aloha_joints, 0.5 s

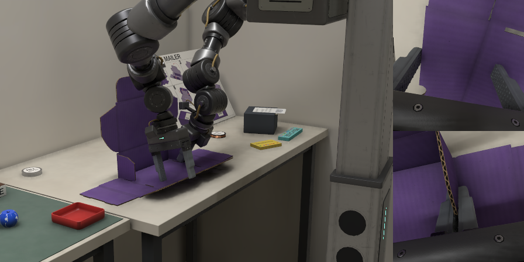R joints 59 9 -125 88 -46 -58 -4, 429 -123 18, 47 -8 -88, -17 -99 0, 3. L joints 56 1 -105 66 -72 -11 56, 356 59 29, -28 6 -96, 94 -18 -29, 91. Torso joints 943. Base. Camera -333 1409 540, 41 -88 -25, -91 -42 0
[0.977, 0.021, -1.839, 1.159, -1.254, -0.195, 0.976, 0.83, 1.023, 0.163, -2.190, 1.537, -0.799, -1.015, -0.077, 0.03, 0.943, 0.000, 0.000, 0.000]

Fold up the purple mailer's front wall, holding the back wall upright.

[1.026, 0.005, -1.909, 1.156, -1.230, -0.086, 1.008, 0.83, 1.016, 0.153, -2.213, 1.511, -0.755, -0.992, -0.104, 0.03, 0.943, 0.000, 0.000, 0.000]
